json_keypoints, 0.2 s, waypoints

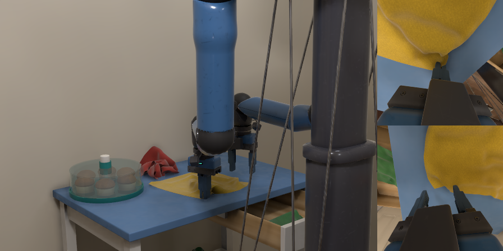R 431 -154 871, 0 -1 -100, 91 42 0, 63. L 381 40 833, 0 0 -100, -91 -41 0, 2. Base. Camera -984 1012 1401, 81 -55 -20, -56 -83 -3
{"right": {"points": [431.3, -153.3, 990.6, 393.3, -171.7, 870.8, 468.9, -136.6, 870.4]}, "left": {"points": [380.0, 40.3, 953.2, 370.5, 35.7, 833.1, 390.5, 44.7, 833.2]}, "base": [0.0, 0.0, 0.000]}

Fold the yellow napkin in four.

{"right": {"points": [422.0, -154.7, 987.2, 385.9, -175.3, 867.7, 456.0, -136.2, 866.8]}, "left": {"points": [379.8, 40.9, 951.4, 368.9, 36.0, 831.4, 391.3, 45.7, 831.5]}, "base": [-0.2, 0.1, 0.000]}
